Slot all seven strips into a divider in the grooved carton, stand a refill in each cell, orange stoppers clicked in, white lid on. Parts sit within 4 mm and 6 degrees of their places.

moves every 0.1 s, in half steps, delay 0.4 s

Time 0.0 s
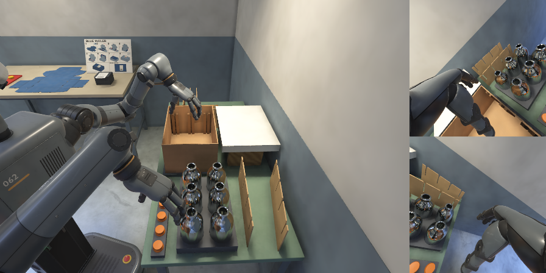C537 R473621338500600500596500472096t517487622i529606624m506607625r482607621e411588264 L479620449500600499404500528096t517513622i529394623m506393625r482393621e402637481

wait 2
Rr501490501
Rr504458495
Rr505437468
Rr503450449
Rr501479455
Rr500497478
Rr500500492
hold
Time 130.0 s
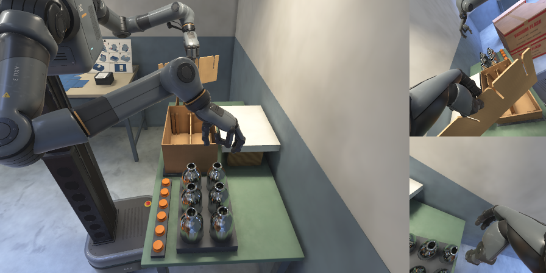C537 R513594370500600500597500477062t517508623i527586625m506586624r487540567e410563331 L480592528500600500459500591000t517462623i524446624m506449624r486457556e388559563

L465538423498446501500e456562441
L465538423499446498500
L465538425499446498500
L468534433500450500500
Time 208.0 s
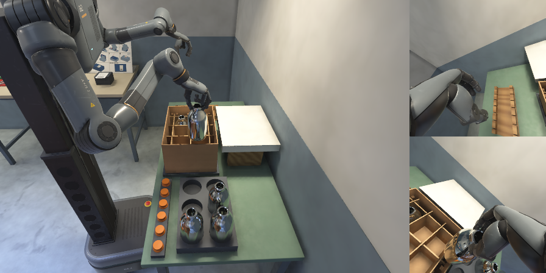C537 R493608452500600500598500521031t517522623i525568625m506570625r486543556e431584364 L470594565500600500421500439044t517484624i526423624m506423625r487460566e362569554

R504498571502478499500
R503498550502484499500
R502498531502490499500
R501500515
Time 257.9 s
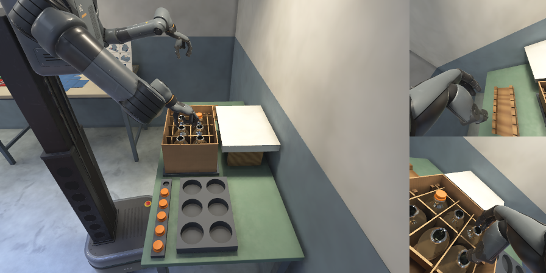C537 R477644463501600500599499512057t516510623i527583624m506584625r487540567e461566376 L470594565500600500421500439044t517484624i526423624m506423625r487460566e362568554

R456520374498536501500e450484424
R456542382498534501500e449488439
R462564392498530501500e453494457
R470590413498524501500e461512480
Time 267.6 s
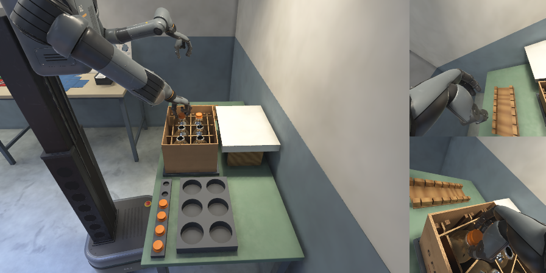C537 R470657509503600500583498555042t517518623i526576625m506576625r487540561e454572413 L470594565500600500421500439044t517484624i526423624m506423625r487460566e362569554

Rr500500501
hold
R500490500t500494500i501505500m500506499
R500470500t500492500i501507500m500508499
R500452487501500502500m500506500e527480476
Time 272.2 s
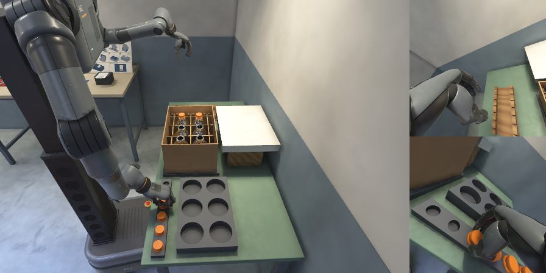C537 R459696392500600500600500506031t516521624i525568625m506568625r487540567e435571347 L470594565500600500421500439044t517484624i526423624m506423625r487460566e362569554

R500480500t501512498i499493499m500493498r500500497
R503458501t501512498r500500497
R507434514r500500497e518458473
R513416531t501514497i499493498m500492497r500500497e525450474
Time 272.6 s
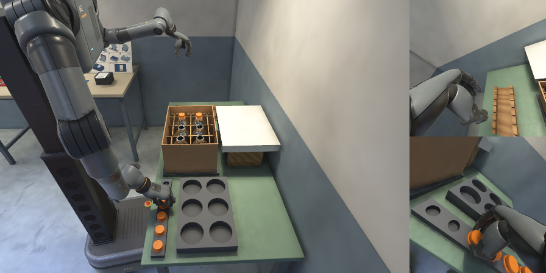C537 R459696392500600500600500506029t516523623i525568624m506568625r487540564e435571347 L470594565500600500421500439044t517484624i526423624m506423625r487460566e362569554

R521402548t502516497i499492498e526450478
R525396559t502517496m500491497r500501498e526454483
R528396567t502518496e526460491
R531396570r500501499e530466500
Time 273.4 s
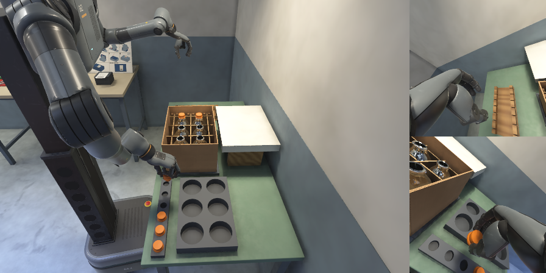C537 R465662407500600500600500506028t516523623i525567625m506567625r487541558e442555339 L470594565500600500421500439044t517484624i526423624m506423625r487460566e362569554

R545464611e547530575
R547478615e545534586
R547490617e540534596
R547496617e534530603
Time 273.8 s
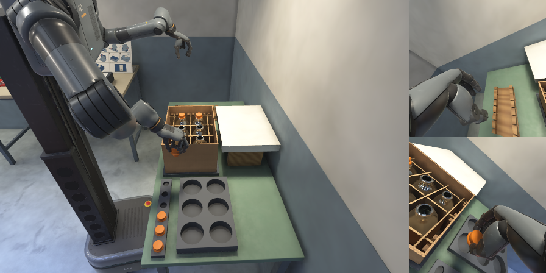C537 R473646426500600500600500506028t516523623i525567625m506567625r487542557e450553344 L470594565500600500421500439044t517484624i526423624m506423625r487460566e362568554

R546498618e526524605
R544500614e518518606
R541498604e511512598
R536498589e507508587
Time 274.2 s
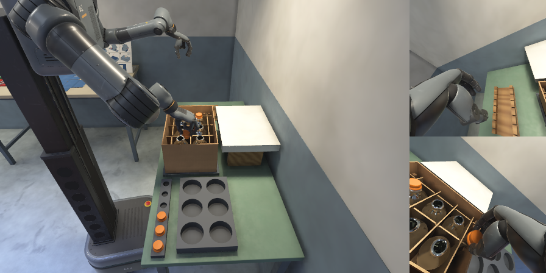C537 R483642451500600500600500506028t516523623i525567625m506567625r487542557e460560362 L470594565500600500421500439044t517484624i526423624m506423625r487460566e362569554

R528500567
R518500540
R509498518
hold
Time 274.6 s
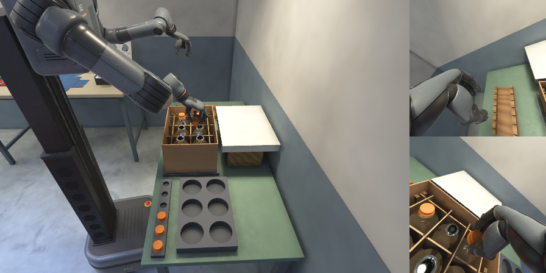C537 R493641475500600499600500506028t516523623i525567625m506567625r487542557e464564385 L470594565500600500421500439044t517484624i526423624m506423625r487460566e362568554

R501500497
hold
R500504500
R498520507
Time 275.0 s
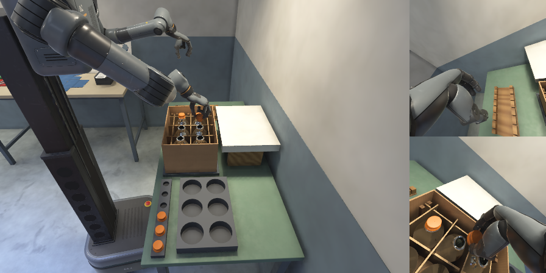C537 R496641483500600500600500506028t516523623i525567625m506567625r487542557e465565395 L470594565500600500421500439044t517484624i526423624m506423625r487460566e362569554

R499538515499500498500
R498544518501500496500
R498544513
R498538507e486510522
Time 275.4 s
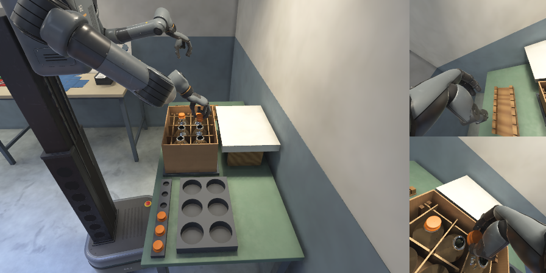C537 R496642483500600500600500506028t516523623i525567625m506567625r487542557e465565395 L470594565500600500421500439044t517484624i526423624m506423625r487460566e362569554

R498534501e491506516
R499530498
R499526498500500500500
R500514500
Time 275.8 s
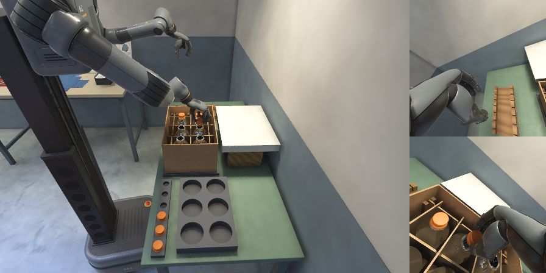C537 R496652486502600500600498506028t516523623i525567625m506567625r487542557e461569401 L470594565500600500421500439044t517484624i526423624m506423625r487460566e362569554

hold
hold
R499510498
R499508498
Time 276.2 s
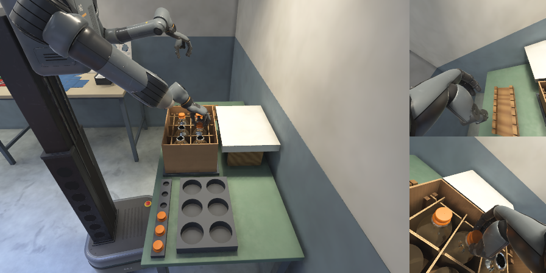C537 R496657487502600500600498506028t516523623i525567625m506567625r487542557e459570403 L470594565500600500421500439044t517484624i526423624m506423625r487460566e362568554

R499500498
R501492497500500500500
R502492499
hold
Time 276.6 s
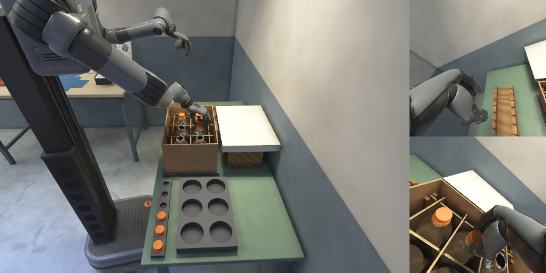C537 R496657487503600500600497506028t516523623i525567625m506567625r487542557e459570404 L470594565500600500421500439044t517484624i526423624m506423625r487460566e362568554

hold
hold
hold
hold
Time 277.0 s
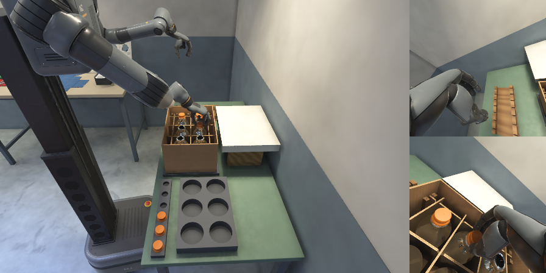C537 R496656486503600500600497506028t516523623i525567625m506568625r487542557e459570403 L470594565500600500421500439044t517484624i526423624m506423625r487460566e362568554

R498500501498500501500
R494502502
R496502501498500501500
R497504499
hold
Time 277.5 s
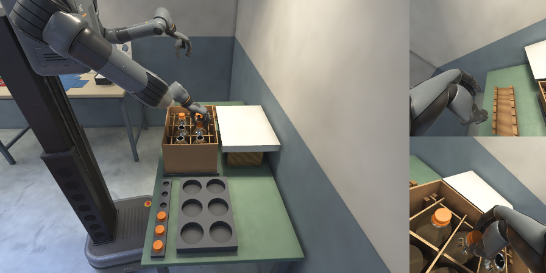C537 R496656486503600500600497506028t516523623i525567625m506568625r487542557e459570403 L470594565500600500421500439044t517484624i526423624m506423625r487460566e362568554

hold
hold
hold
hold
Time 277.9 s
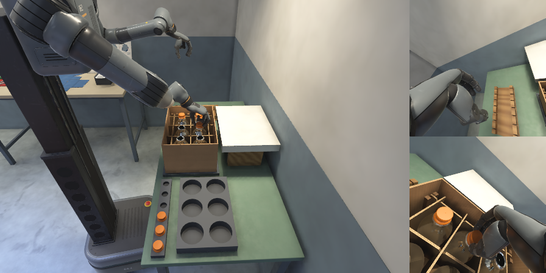C537 R496656487502600499600498506028t516523623i525567625m506568625r487542557e459570404 L470594565500600500421500439044t517484624i526423624m506423625r487460566e362568554

Rt501509499i500495499m500495499
Rt500501500i500499500m500499500
Rt500499500i500501500m500501500
Rt500499500i500502500m500502500
Rt500498500i500502500m500503500
Rt500498500i500503500m500503500
Rt500494500i501508500m500507500r500499504
Rt501497500i501506500r500499505
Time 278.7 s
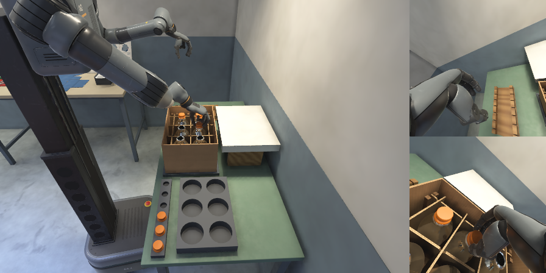C537 R495656487502600499600498506031t516521624i525568625m506568625r487542557e459570404 L470594565500600500421500439044t517484624i526423624m506423625r487460566e362568554

Rt501499500r500499505
Rm500501499r500499505
Rr500499504
Rr500500503
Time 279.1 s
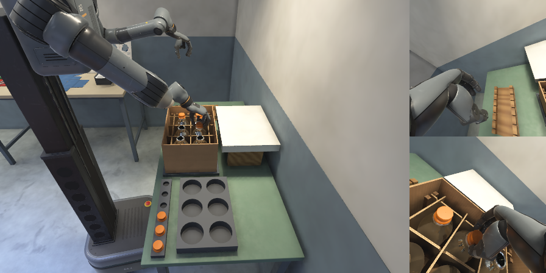C537 R496657487502600498600498506038t516518624i526572625m506573625r487542558e459570404 L470594565500600500421500439044t517484624i526423624m506423625r487460566e362568554

Rr500500502
hold
hold
R499480496t500495500i501505500m500505500
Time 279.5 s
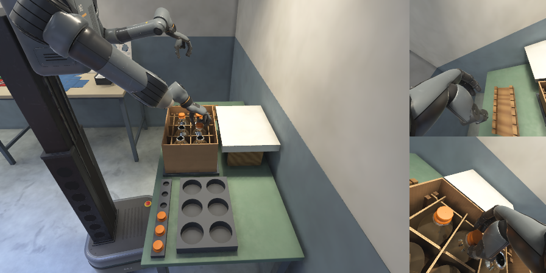C537 R495657487502600499600498506043t517517624i526576625m506576625r487540565e459570404 L470594565500600500421500439044t517484624i526423624m506423625r487460566e362568554

R497460484501502502500t500493500i501507500m500507500
R487454451501508502500e523484439
R475458416503512501500e519484411
R466466391503514501500e507488394
R461478376501516504500e493488388
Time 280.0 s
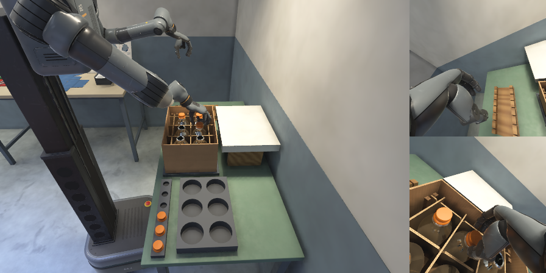C537 R495654486502600499600498506048t517515624i526579625m506579625r487540567e459570403 L470594565500600500421500439044t517484624i526423624m506423625r487460566e362568554

R459490370499516503500e482488390
R457498371498518501500e474484395
R457506373498518501500e467482401
R458512375498516501500e463478407
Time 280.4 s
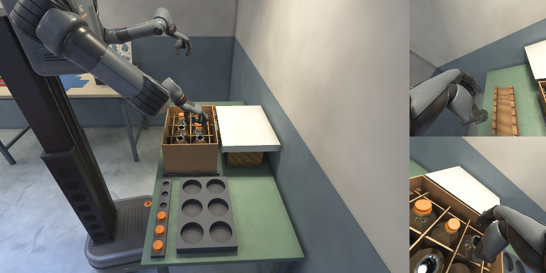C537 R489645468501600501600499497056t517511624i527583625m506583624r487540567e462567385 L470594565500600500421500439044t517484624i526423624m506423625r487460566e362569554

R457524373498516501500e457478413
R458534375500516500500e454476423
R460548380500516500500e454480436
R460558387500516500500e454486448
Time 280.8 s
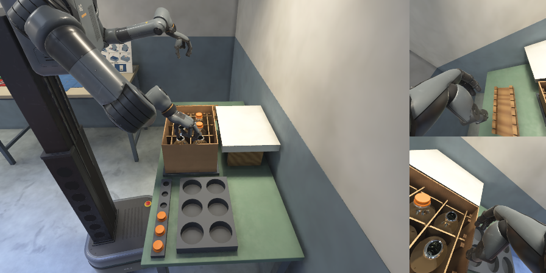C537 R480645440500600500599500484056t517510624i527583625m506583624r487540567e457563362 L470594565500600500421500439044t517484624i526423624m506423625r487460566e362568554

R464568392499516503500e458492460
R465574394498514501500e462496469
R465574396500514500500e464502477
R466574397500514500500e466504480
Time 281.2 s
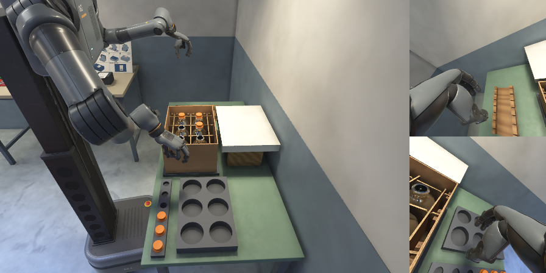C537 R471653414501600501596500473056t517510624i527583625m506583624r487540567e447558345 L470594565500600500421500439044t517484624i526423624m506423625r487460566e362569554

R469568405500512500500e468508488
R471560417500510500500e474510492
R478544438500508500500
R487528462500506500500
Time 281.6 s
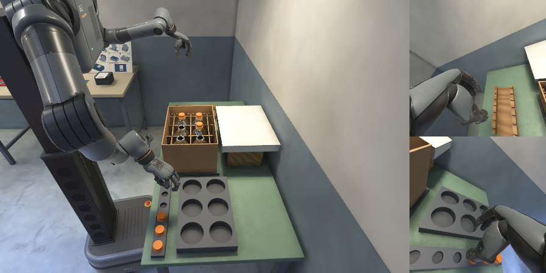C537 R464669391500600500593500462056t517510624i527583625m506583624r487540567e439558338 L470594565500600500421500439044t517484624i526423624m506423625r487460566e362569554

R494512483
R497504497
hold
hold
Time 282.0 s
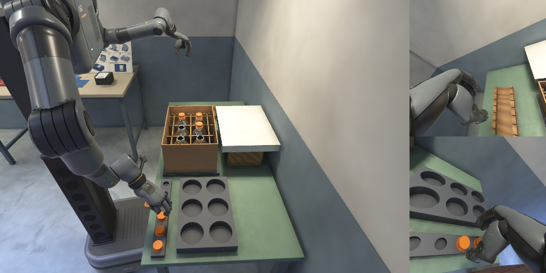C537 R458681375500600501590500456056t517510624i527583625m506583624r487540567e433560336 L470594565500600500421500439044t517484624i526423624m506423625r487460566e362569554

R505514507t500504500i500498500m500497500
R509532514498500501500t500507500i500496500m500495500
R509546514m500495500
R507552513t500505500i500495500m500495500
R503546508t500504500i500495500m500495500
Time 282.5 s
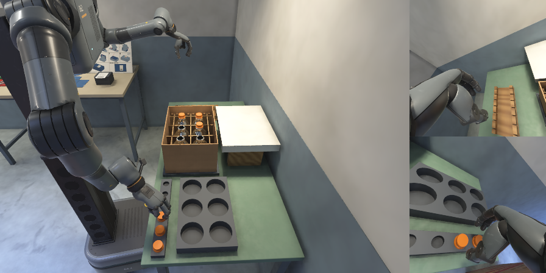C537 R458682373500600500589500455056t517510624i527583625m506583624r487540567e432560336 L470594565500600500421500439044t517484624i526423624m506423625r487460566e362569554

R501534502i499494500m500495500e483526519
R499518498t500504500i499493499m500495500e484514508
Rt500504500i499493499m500495500
R500500500t500504500i499494500m500495500
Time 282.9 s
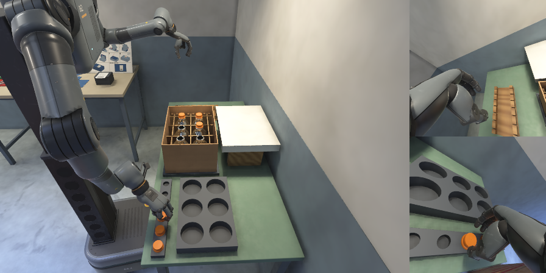C537 R460691376500600500589500455045t517517624i526579625m506578624r487540567e431568342 L470594565500600500421500439044t517484624i526423624m506423625r487460566e362569554

Rt500505500i500496500m500495500
Rt500500499i500501500m500495500
Rt500504499i500498499m500499499
Rt501511498i500494499m500497499r500500498
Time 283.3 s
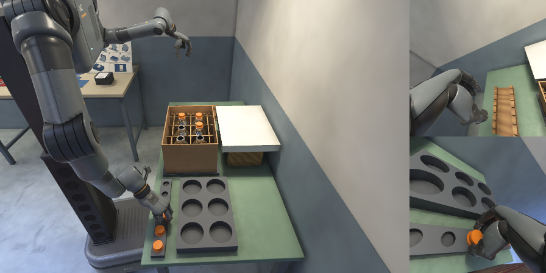C537 R460696376500600500589500455033t517521624i526570624m506571624r487540567e429571344 L470594565500600500421500439044t517484624i526423624m506423625r487460566e362568554

Rt501515497i499493499m500496498r500500497
R500496500t501513497m500495498r500500497
R500478500i499493498m500494498r500500497
R501456502r500500497
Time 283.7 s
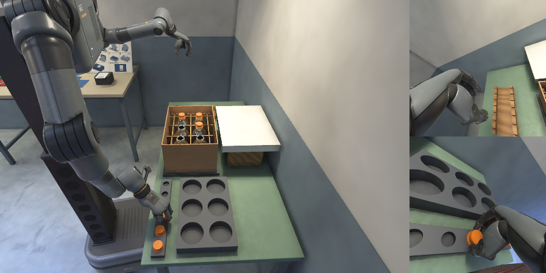C537 R460696377500600500589500455031t517521624i526569625m506568625r487540567e429571344 L470594565500600500421500439044t517484624i526423624m506423625r487460566e362568554

R503432520500496500500r500500497
R508410540500494500500t502514497i499492498r500500497e518452468
R510398558500492500500t502516496i499491498m500492497r500500497e523452475
R510394571500490500500t502517496e521460482
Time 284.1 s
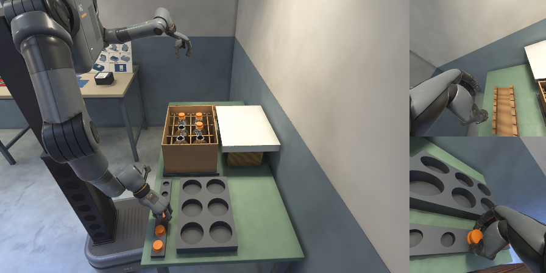C537 R460694376500600499589500455028t516524623i525568625m506568625r487540563e429570343 L470594565500600500421500439044t517484624i526423624m506423625r487460566e362568554

R511394579500488500500r500501498e522468490
R510398583500488500500e523478498
R511406592500488500500r500501499e527492512
R512416602500486500500e532508525
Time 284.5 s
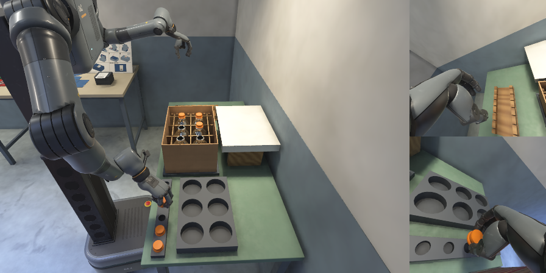C537 R461676384500600500591500459028t516524623i525568625m506568624r487540559e432561337 L470594565500600500421500439044t517484624i526423624m506423625r487460566e362568554

R512434612500484500500r500502499e538526542
R515450620500482500500e542540559
R515466628500482500500e544548576
R515480633500482500500e541550587
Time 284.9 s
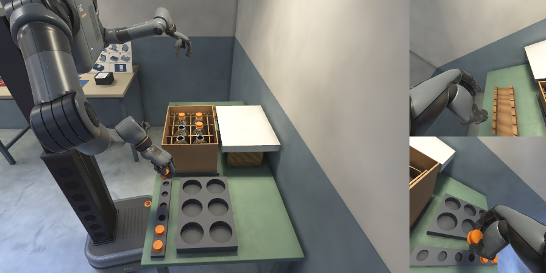C537 R463654402500600500594500467028t516524623i525568625m506568624r487541557e437556336 L470594565500600500421500439044t517484624i526423624m506423625r487460566e362568554

R514492631500482500500e536544596
R514498631500480500500e533538601
R514500631502480499500e528530605
R513498629502482499500e524522604
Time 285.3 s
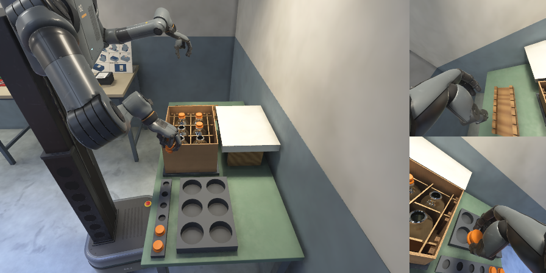C537 R466642428500600499598500479028t516524623i525568625m506568624r486543556e446563348 L470594565500600500421500439044t517484624i526423624m506423625r487460566e362569554

R513498621503484501500e517512598
R512498606503484501500e512506587
R509498575502488499500e505502562
R504500547502492499500e501500540
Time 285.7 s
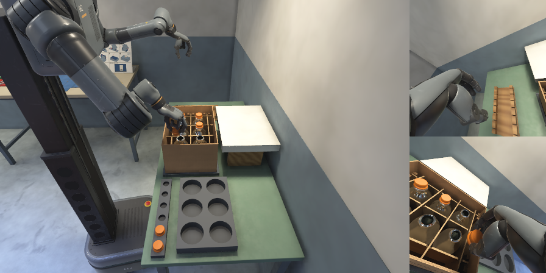C537 R469642456500600499600500494028t516524623i525568625m506568624r486543556e453572371 L470594565500600500421500439044t517484624i526423624m506423625r487460566e362569554

R503500520
hold
hold
R499500498500500500500
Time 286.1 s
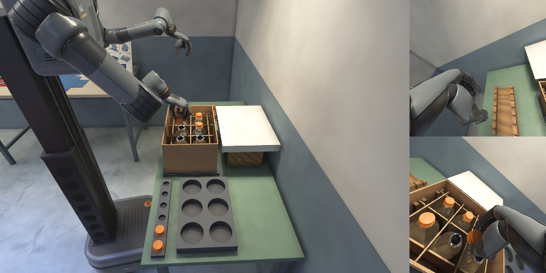C537 R472641479500600499600500505028t516524623i525568625m506568624r486543556e456574389 L470594565500600500421500439044t517484624i526423624m506423625r487460566e362568554

R498504501
R496520508499500498500
R496538512499500496500
R495544510498500494500
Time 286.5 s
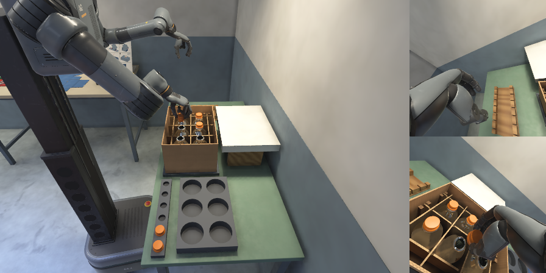C537 R472641481500600500600500506028t516524623i525568625m506568624r486543556e456574392 L470594565500600500421500439044t517484624i526423624m506423625r487460566e362568554

R494544508501500496500
R496538506t503517497i499490498m500491497
R498534501e495504510
R500530500
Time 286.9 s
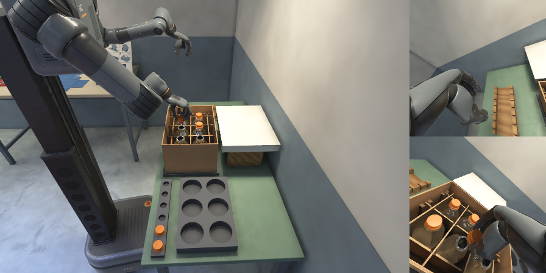C537 R472646483501600499600499506028t516524623i525568625m506568624r486543556e455575394 L470594565500600500421500439044t517484624i526423624m506423625r487460566e362568554

R502526499
R500514500
hold
hold
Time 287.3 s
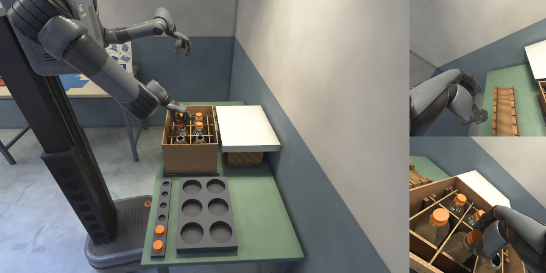C537 R471654484503600499600497506028t517524624i525568625m506568625r486543556e452577398 L470594565500600500421500439044t517484624i526423624m506423625r487460566e362568554

R499508498
R499506498
R499498498
R500492500500500500500
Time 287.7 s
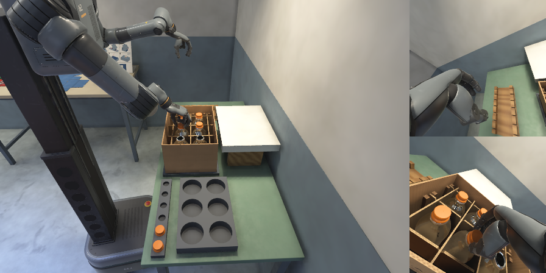C537 R471657484504600499600496506028t517524624i525568625m506568625r486543556e451578398 L470593565500600500421500439044t517484624i526423624m506423625r487460566e362568554

R501490502
hold
hold
hold
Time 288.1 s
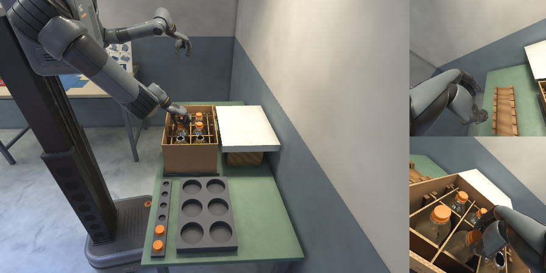C537 R471657484503600499600497506028t517524624i525568625m506568625r486543556e451578398 L470594565500600500421500439044t517484624i526423624m506423625r487460566e362568554

R499500503498500501500
R499502504497500503500
R499504504
R499504503
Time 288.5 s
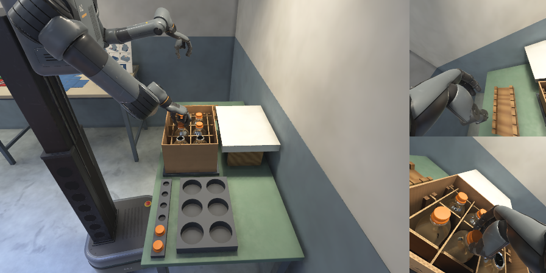C537 R471656484503600499600497506028t517524624i525568625m506568625r486543556e452578398 L470594565500600500421500439044t517484624i526423624m506423625r487460566e362568554

hold
R499502498
hold
hold
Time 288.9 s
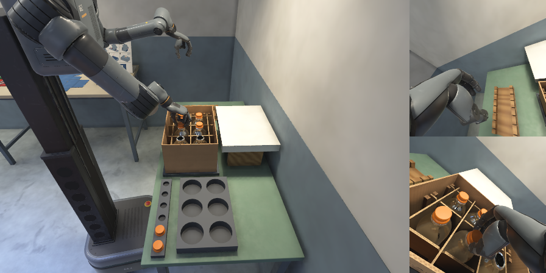C537 R471656485502600498600498506028t517524624i525568625m506568625r486543556e451578399 L470594565500600500421500439044t517484624i526423624m506423625r487460566e362568554

Rt501513497i499493498m500494498
Rt500504499i500497499m500498499
Rt500499500i500501500m500501500
Rt500499500i500501500m500502500
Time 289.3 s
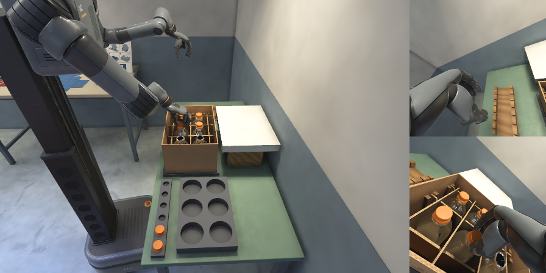C537 R471657485502600498600498506028t517523624i525568625m506568625r486543556e451578399 L470594565500600500421500439044t517484624i526423624m506423625r487460566e362568554

Rt500498500i500502500m500502500
Rt500498500i500502500m500503500
Rt500495500i501507500m500505500r500499502
Rm500506500r500499505
Rm500504500r500499505
Rt500499500i500501500r500499505
Rr500499505
